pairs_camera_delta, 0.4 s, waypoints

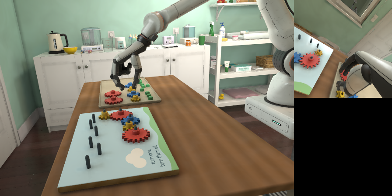R -84 -56 980, 4 95 31, -100 5 -2, 30, tips 22 40 177, 34 92 178, 9 92 178, -14 57 94, -30 55 85. Base. Camera 348, -5 -95 -31

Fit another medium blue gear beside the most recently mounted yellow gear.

position x=+10 y=-24 z=+113 rotation rx=+0.8 ry=+5.4 rz=+1.3 grip=+1 thumb thumb_x=+0 thumb_y=+0 thumb_z=+0 index index_x=+0 index_y=+0 index_z=+0 ring ring_x=+0 ring_y=+0 ring_z=+0 little little_x=+0 little_y=+0 little_z=+0 | base forward=+0 left=+0 turn_left=+0.0
